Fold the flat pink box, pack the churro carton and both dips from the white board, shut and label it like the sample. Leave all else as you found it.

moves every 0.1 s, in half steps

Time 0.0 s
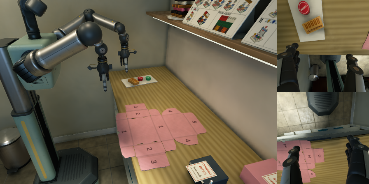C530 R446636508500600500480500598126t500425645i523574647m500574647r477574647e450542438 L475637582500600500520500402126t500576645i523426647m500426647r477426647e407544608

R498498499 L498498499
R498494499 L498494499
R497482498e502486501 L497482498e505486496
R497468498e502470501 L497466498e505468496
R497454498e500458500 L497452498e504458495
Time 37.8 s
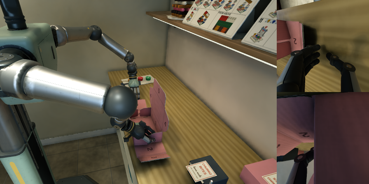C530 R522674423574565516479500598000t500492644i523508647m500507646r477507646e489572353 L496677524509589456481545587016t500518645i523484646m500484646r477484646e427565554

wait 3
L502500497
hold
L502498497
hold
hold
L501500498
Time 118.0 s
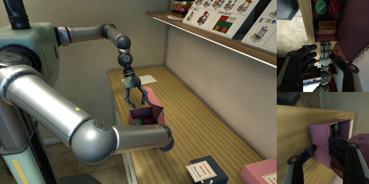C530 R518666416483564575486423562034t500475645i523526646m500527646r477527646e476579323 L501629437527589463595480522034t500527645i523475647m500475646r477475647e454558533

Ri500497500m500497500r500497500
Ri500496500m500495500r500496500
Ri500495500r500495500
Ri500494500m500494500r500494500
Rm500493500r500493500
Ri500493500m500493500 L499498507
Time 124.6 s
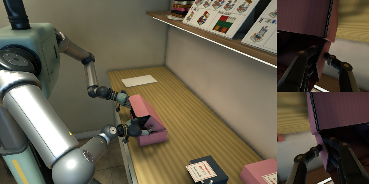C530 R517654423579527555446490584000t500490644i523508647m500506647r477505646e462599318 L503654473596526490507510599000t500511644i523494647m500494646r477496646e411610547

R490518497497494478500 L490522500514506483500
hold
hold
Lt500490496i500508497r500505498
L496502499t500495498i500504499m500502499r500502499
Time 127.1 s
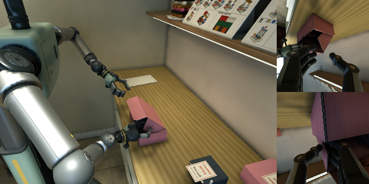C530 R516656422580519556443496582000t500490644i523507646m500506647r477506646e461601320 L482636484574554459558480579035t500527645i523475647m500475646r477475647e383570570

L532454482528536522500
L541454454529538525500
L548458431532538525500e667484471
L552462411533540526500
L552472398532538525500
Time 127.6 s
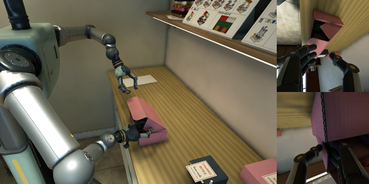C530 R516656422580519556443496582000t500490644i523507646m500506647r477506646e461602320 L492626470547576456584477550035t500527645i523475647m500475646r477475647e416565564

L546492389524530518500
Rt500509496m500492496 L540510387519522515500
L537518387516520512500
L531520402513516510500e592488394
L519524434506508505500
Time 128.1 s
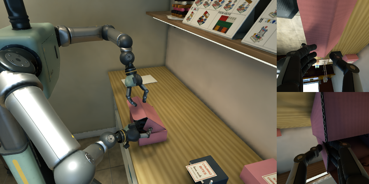C530 R516656422580519557443496582000t500491644i523507646m500506646r477507646e461602320 L503629439526589463595484526035t500527645i523475647m500475646r477475647e452560536

L508520463
L500512490
L497502500
hold
hold
hold
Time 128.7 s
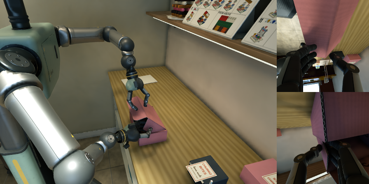C530 R516656422580519556443496582000t500490644i523507646m500506646r477507646e461601320 L504632436525589463595484526035t500527645i523475647m500475646r477475647e456561531

hold
L496496502
hold
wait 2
Rt500505498i500496498m500495498r500497499 L496510499500500503500
R496500499t500501500i500499500m500499500r500499500 L494520501498498506500
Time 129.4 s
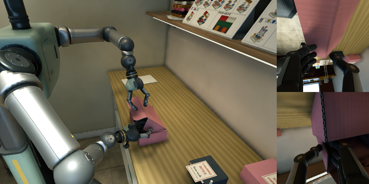C530 R516656422580519556443496582000t500490644i523507646m500506646r477507646e461601320 L504632436525589463595484526035t500527645i523475647m500475646r477475647e456562531

R496498499t500499500i500501500m500501500r500501500
R496498499 L498504503499500502500
R494496498t500499499i500501499m500501499r500501499
Rt500499500i500501500r500501500
R496496499t500496500i500504500m500504500r500504500
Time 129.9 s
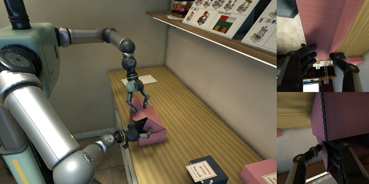C530 R515656422580519556443496582003t500488644i523509646m500509646r477509646e461601319 L503634436523590462596487526035t500527645i523475647m500475646r477475647e455563531

R494496498t500492500i500508500m500509500r500509500 L497498500
R479496494t500489500i500511500m500512500r500512500
R460494489t500488500i500512500m500512500r500512500
R431492482t500492500
R411490474500500503500
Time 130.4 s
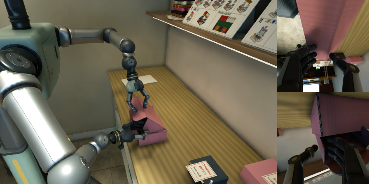C530 R510655420580520556443496582026t500477645i523521646m500521646r477521646e457602316 L503634436523590462596487526035t500527645i523475647m500475646r477475647e455563531

R426492455502496520500e455472437
R462494438505492536500
R498498440504488546500
R524502450505486552500
R539506470504486556500
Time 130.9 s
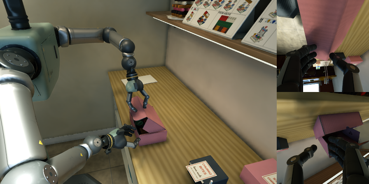C530 R498655407568539562441478578032t500474645i523524646m500524647r477524646e448582298 L503634436523590462596487526035t500527645i523475647m500475646r477475647e455563531

R547506486503486558500
R551506497502484560500
R550508504502484560500
R553508506503486561500e568476543
R555508507502486562500
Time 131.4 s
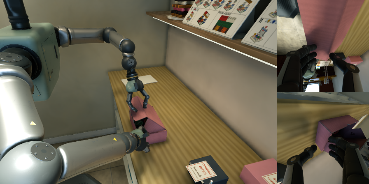C530 R510658404530563571452445569032t500474645i523524646m500524647r477524646e456570299 L503634436523590462596487526035t500527645i523475647m500475646r477475647e455563531

R554508512500484561500
R549510515502484560500
R537512534503488551500
R520516559504490541500 Li500501499
R504520556500494526500
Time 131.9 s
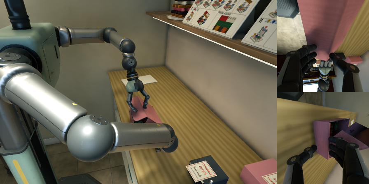C530 R522662412483564575481424562032t500474645i523524646m500524647r477524646e477573322 L503634436523590462596487526035t500527645i523475647m500475646r477475647e455563531

R497520533
R493524512
R494528505
R495524504 Li500500501
Li500499501
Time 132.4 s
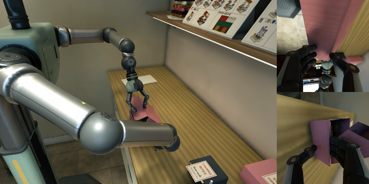C530 R522666416480563575483422561035t500474645i523527646m500527647r477527646e479577328 L503634436523590462596486526035t500527645i523476646m500475646r477475647e455563531

R494518505i500496500m500496500
Ri500495500m500495500r500495500
Ri500494500m500494500
Rr500494500
Ri500493500m500493500r500493500
Ri500492500m500493500 L499500504
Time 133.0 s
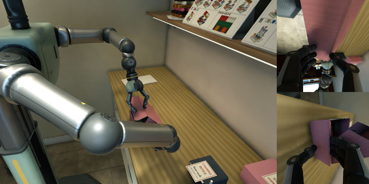C530 R522666416480562576484422560035t500474645i523527647m500527647r477526647e479577328 L503634436523590462596487526035t500527645i523475647m500475646r477475647e455563531

Rm500492499r500493500
R494518505i500492499r500493500
Ri500492499m500492499r500493500 L500500503
Ri500492499m500492499r500493500
Ri500492499m500492499r500493499 L500500503501500498500
Ri500492499m500492499r500493499 L503502502503502490500
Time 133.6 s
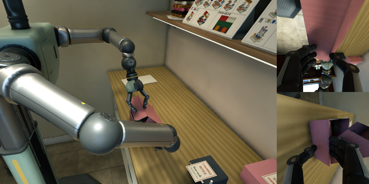C530 R522666417480562576483422560033t500474645i523525647m500525647r477525647e479577328 L503634436523590462595486526035t500527645i523475647m500475646r477475647e455563531

Ri500492499r500493499 L503508502506502479500
Ri500492499m500492499 L500520503508500473500
Ri500491498r500493499 L497526500508500471500
L499530502509500469500
L502534504509500469500
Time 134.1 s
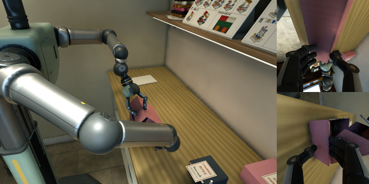C530 R522666417480562576483422560032t500474645i523524647m500524647r477524647e479577328 L504638436541585467591465524035t500527645i523473647m500475646r477475647e454567532

L505532504508500471500t500499500i500502500
L506526505507500472500
L509524505505500474500i500502500
L506528505506500477500i500502500e491524505
L494536501505500481500
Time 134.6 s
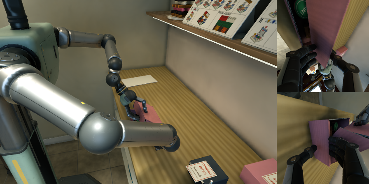C530 R522666417480562576483422560032t500474645i523524647m500524647r477524646e479577328 L505646437563573473577440521035t500528645i523474647m500475646r477475647e452575532

L486544499503500487500t500498500
L484542498502500491500i500503500
L487534500502500494500
Rr500494500 L496520502i500504499
Li500505499
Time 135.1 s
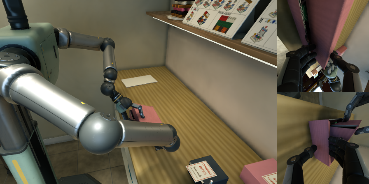C530 R522666417480562576483422560032t500474645i523524647m500524647r477524646e479577328 L502655436569568475572434519035t500528645i523472647m500475646r477475647e451580532

Rm500493499 Lt500497499
Rm500493498 Li500506498
R497514490494502501500t500502501i500497500m500496500r500497500 L503502502498500506500t500499499i500504498m500497500r500497500
R508488453494510501500t500500501i500498500m500498500r500498500 L503504500493502525500t500503500i500500499m500493501r500494500
R520466419496520499500t500505499i500496499m500496499r500495499 L500504500488502541500t500505500i500498499m500494500r500494500
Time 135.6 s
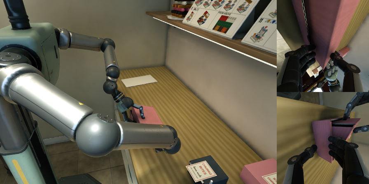C530 R524664411483563575487423562030t500475645i523523647m500523647r477523647e478576325 L502655436561574472580443521041t500530645i523471647m500471647r477471647e450581532

R526456408501532498500t500506498i500496499m500495499r500495499e451472419 L496502499487500549500t500505500i500498499
R524464414503542500500t500507498i500496499m500496499r500496499 L491502498488498551500t500504500
R521474425503544500500t500500501i500499500m500499500r500499500 L490506500489498547500i500497500m500499500
R523480432502544497500t500504500i500498500m500498500r500497500 L493510502488500544500i500498501
R526484434502544497500t500498502i500501501m500501501r500501501 L498512503489500540500
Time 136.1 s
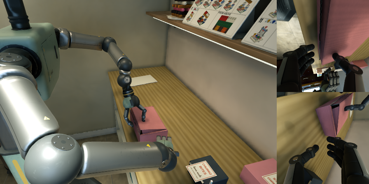C530 R532656389514562577510421561020t500481644i523519646m500519646r477518646e462572304 L500657435525589463595484525050t500536645i523469646m500469647r477468647e453578530

R531486431504542498500t500499501 L500512503490500535500
R535490426504542498500r500502500 L500516503493500525500t500498500
R539496424503544500500t500499500 L499518502496500515500
R546502422503544500500 L497518500t500497500
R553504419504544498500 L496516502499500502500
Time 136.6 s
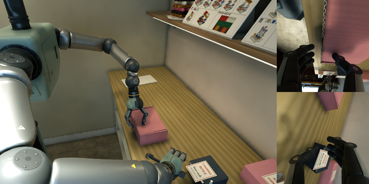C530 R543655370541559569531420551023t500479645i523520647m500520647r477520647e450572296 L500661435511591459597500526049t500535645i523468647m500469647r477468647e454579527

R556508415502544497500e491502495 L498510503499500502500t500497500
R551510425501538498500 L496506502
R530504458501522498500 L496494502
R507500491 L496482502t500497501
L499470502t500498500e507476501
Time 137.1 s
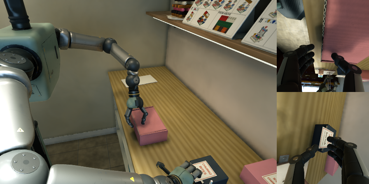C530 R554657354559557557542418539023t500479645i523520647m500520647r477520647e449572295 L500659435510591459597501526046t500533645i523468647m500469647r477468647e454579528

L498470503t500501500e508480496
Lt500501500e504490498
L497494500
hold
hold
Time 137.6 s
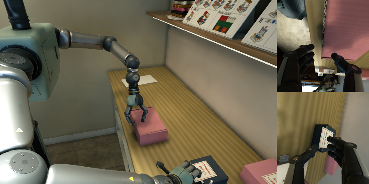C530 R553657354559557557542418540023t500479645i523520647m500520647r477520647e448572295 L500656435510591459597501526047t500533645i523468647m500469647r477468647e455576528

hold
hold
R495496504
R495496504 L497498500
hold
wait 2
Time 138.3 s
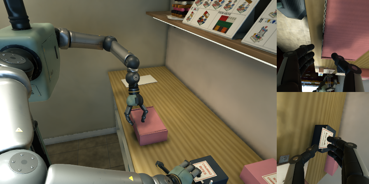C530 R553657355559557557542418540023t500479645i523520647m500520647r477520647e448572295 L500656435510591459597501526047t500533645i523468647m500469647r477468647e455576528

R514520524t500503500i500497500m500497500r500497500
R532538543t500505500i500495500m500494500r500495500
R528532539t500505500i500495500r500495500 L499500502
R514514518t500505500i500494500m500494500r500495500
R502502504t500505500i500494500m500494500r500495500
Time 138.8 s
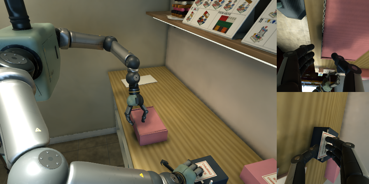C530 R559663361558557557542418540014t500483645i523516647m500515647r477516647e455577300 L500656435510591459597501526047t500533645i523468647m500469647r477468647e455576528

Rt500505500i500494500m500494500r500495500
Rt500505500i500494500m500494500r500495500
Rt500505500i500494500m500494500r500495500
Rt500501500i500494500m500499500r500495500
Ri500499499m500499499r500495500
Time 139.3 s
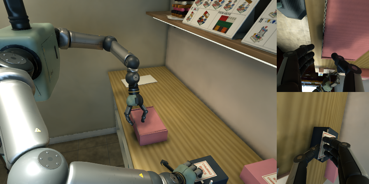C530 R559663361559557557541418540003t500488646i523509648m500509648r477509647e455578300 L500656435510591459597501526047t500533645i523468647m500469647r477468647e455576528

Rt500505498i500497498m500496498r500499499 L499498504502496501500
R499490502t500509496i500496498m500494498r500499498 L510494520505472506500
R500476500t500511495i500495498m500494498r500498498 L522490537509446512500
R495452496t500509496i500494498r500497499 L526488548511432516500
R486428495m500495498 L527486549512430517500
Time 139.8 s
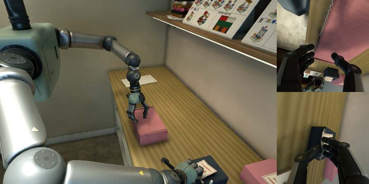C530 R559658361559557557542418540000t500493643i523505646m500507647r477506645e453575299 L504655442515594468582506557047t500533645i523468647m500469647r477468647e455575528

R482406501500502500500i500498499m500494497 L527486547512432514500
R478398516503502502500t500504498 L528488545512432514500e520472475
R461428553509506505500m500493497 L528488545512430517500e526450467
R447470588514508505500 L528488545512432517500e529438459
R438492606515510507500 L530488546511430516500e529434457
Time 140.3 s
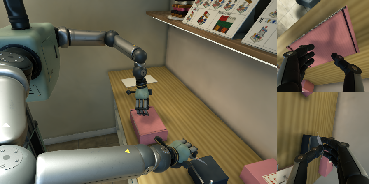C530 R550639371560556558545417533000t500493643i523504645m500507647r477504645e446568293 L513652454514598489530506595047t500533645i523468647m500469647r477468647e461565521

R440498606515512507500e514510508 L529488548511432516500e524438450
R438500606515510507500e515504507 L529488548511432516500e523446444
R436500608515510507500e525520520 L530488546513430515500e522452436
R435504606515512507500 L529488548513430515500e521464425
R437502603515512507500 L527488544511436516500e517476430
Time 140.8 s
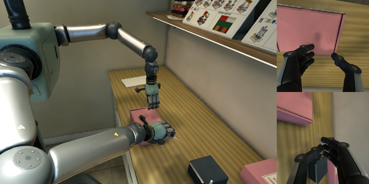C530 R534639399563552559553417516000t500493643i523504645m500507647r477504645e451572296 L521649467500600505466495594047t500533645i523468647m500469647r477468647e466551506

R436500605517510508500 L518492529505460509500e511490450
R436500608515510507500
R436500608515510507500 L496498502
R436502605515512507500 L496498502501500498500
R436502605515512507500e540564572
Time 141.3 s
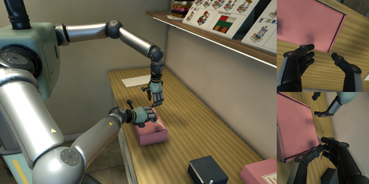C530 R517640428565547559560420498000t500493643i523504645m500507647r477504645e461586309 L524648471495600508450491586047t500533645i523468647m500469647r477468647e467549501

R442500597514510505500e538560575
R462500562508506503500e522542553
hold
R496498502
hold
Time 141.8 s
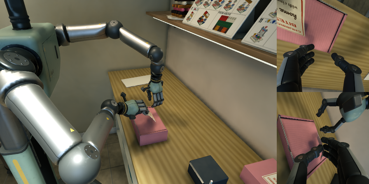C530 R510640441567546559562422490000t500493643i523504645m500507647r477504645e466595319 L524648471495600508450491586047t500533645i523468647m500469647r477468647e467549501

hold
hold
R499500502t500503499i500498499m500492497
R500500500
hold
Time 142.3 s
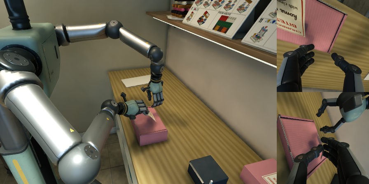C530 R510641441567546559562422490000t500493643i523504645m500507647r477504645e466595319 L524648471495600508450491586047t500533645i523468647m500469647r477468647e467549501

hold
hold
R506508505502498504500 L492500491500492500500
R517516511502496507500 L486502482500484500500e503500487
R521520512504496508500 L484502478500482500500e503498487
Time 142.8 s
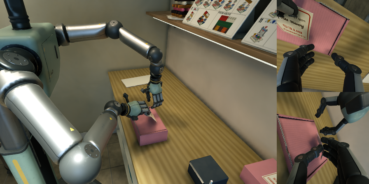C530 R513643442564547561565425490000t500493644i523504645m500506647r477504645e466594320 L523648468495600508443491582047t500533645i523468647m500469647r477468647e468549500

R517522508504496508500 L486500479500482500500e502498491
R500522503 L484502478500482500500e503504487
R484520498 L484502478500482500500
R477522494 L484504478500484500500
R475526493 L484506475500482500500e503502487
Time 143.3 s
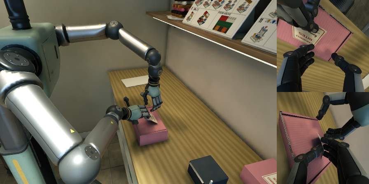C530 R511649442562548562567427490000t500493644i523504645m500506647r477504645e465596320 L519650462494600507431491571047t500533645i523468647m500469647r477468647e468549498

R480528497 L485508471500482500500e504498482
R482528496 L486512469500484500500e504506475
R486530499 L490522464500490500500
R488530499 L493530467
R493516499 L496530479500498500500
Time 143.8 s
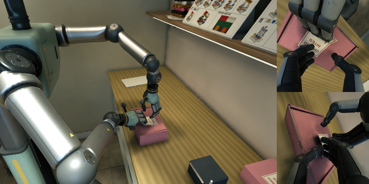C530 R508657441562548562567427490000t500493644i523503645m500506647r477504645e463600321 L517656453493600506424491564047t500533645i523468647m500469647r477468647e469552492

L495530496
R496500502 L496524502
L496520502
L496510502
Ri500499500m500492496r500498499 Li500498501
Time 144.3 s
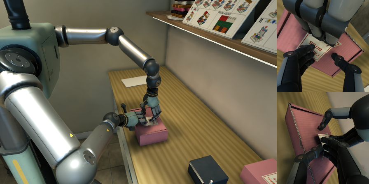C530 R508658441562548562567427490000t500492644i523503645m500506647r477505645e463601321 L517660452493600505423492564047t500533645i523470646m500469646r477469646e469556490

L495508504
Li500497501r500498500
Rt500503499m500494497
Rt500501500i500499500m500498499r500499500 L495508504
R494498501t500499500i500501500m500501500r500501500 Li500496502r500497501
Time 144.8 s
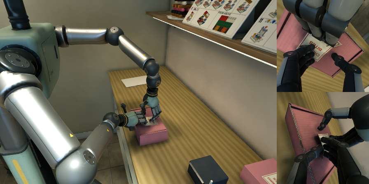C530 R508658441562548562567427490000t500492644i523504646m500507647r477505646e463601321 L517660452494600505423492564046t500533645i523470646m500469646r477470646e469556491

R493496499 Lm500498501
Rt500499500i500502500m500501500r500501500 Li500495502
R493496502t500499500i500502500m500501500r500501500
R492496501t500497499i500504500m500503500r500503500 Li500494502r500496501
Rt500492499i500509500m500508499r500508500
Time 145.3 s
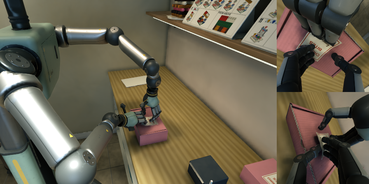C530 R507658440562548562567427490004t500488645i523507646m500509647r477507646e462601320 L517660452493600505423492564047t500533645i523470646m500469647r477469646e469556491

R493494502t500489500i500510501m500509500r500509501
R490494503t500490500i500508501r500508501 Li500493502m500498500r500496501
R488494503t500491500i500505501
Lr500496501
R492496501
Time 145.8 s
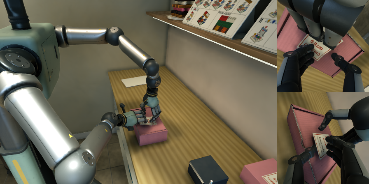C530 R506657440562548562567427490023t500476645i523516647m500517647r477516647e462601320 L517660452494600505424492564047t500533645i523468647m500468646r477468646e469556491

R487496497r500501500 L495508504502500501500i500495501r500496501
R480496497t500500499
R469496494t500501500e495498494
R457494490t500502500
R448488479t500502500
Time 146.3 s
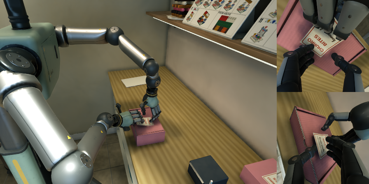C530 R500656438562548562567426490023t500477645i523517647m500517647r477517647e460601319 L517660452494600505424492564048t500533645i523468647m500467647r477469646e469556491

R441486472t500503500
R462490480 Li500496501m500501500
R488496493t500502500 Li500497500r500495502
Rt500502500
Li500498500
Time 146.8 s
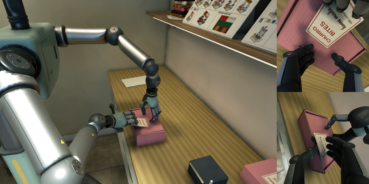C530 R494655435562548562567427490020t500480645i523517647m500517647r477517647e456601315 L517660452494600505424492564047t500533645i523466647m500468647r477469646e469556491

hold
Li500499500
Rt500503500i500497500m500497500r500498500 L498500506500502503500t500503500i500497500m500497500r500492502
Rt500505500i500495500m500494500r500495500 L501476511499512502500t500506500i500493500m500494500r500488501
R500498503i500495500 L508456516497522500500t500509500i500492500m500491500r500483501
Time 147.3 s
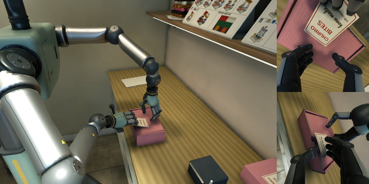C530 R494655435562548562567427490013t500483645i523514647m500514647r477514647e456601315 L518657453494600505428493569054t500536645i523462647m500465647r477461648e469554492

Rt500505500i500495500m500494500r500495500 L512458520496534502500t500511500i500491500m500489500r500489499
R498498503t500505500i500495500m500494500r500495500 L512478524494544501500t500512500i500491500m500489500r500493499
R499498502t500505500i500495500m500494500r500495500 L514488524494546498500t500513500i500490500m500488500r500494499
R500498503t500505500i500494500m500494500r500495500 L516492525494548498500t500513500i500489500m500488500r500492500e498482506
R500498503t500500501r500495500 L516494525494546498500t500513500i500489500m500488500r500490500
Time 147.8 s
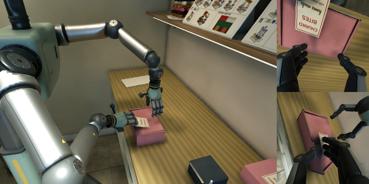C530 R495655435562548562567427490000t500489645i523506647m500506647r477508647e457601315 L523652459496600502462497592088t500553645i523447647m500447647r477447647e468548495

R500494503t500501499i500499499m500498499r500499499 L516494525493546499500t500513500i500489500m500489500r500489500
R500478503t500505498i500499499m500498498r500499499 L515494527493546499500t500512500i500489500m500489500r500489500
R502464504t500508496i500498498m500497497r500498498 L516494528494548498500t500512499i500488499m500489499r500489499
R505460506e517478498 L516494525494548498500t500510500i500489499m500489499r500490499e499506504
R509462507t500506497i500497499m500494498r500498499 L514492524494546498500t500508500i500491499m500492500r500491499e500514503
